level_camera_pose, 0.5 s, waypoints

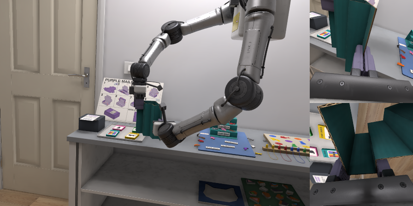R -60 282 1338, 2 100 -3, 18 -3 -98, 47. L 50 330 1214, -18 0 98, 98 0 18, 1. Base. Camera 1250, 1 19 98, 100 -7 0
R485570585502600497518497402047 L513582554482500598598500518001 B500500500

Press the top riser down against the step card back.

R485570584502600497520497402035 L512582554482501598598500518000
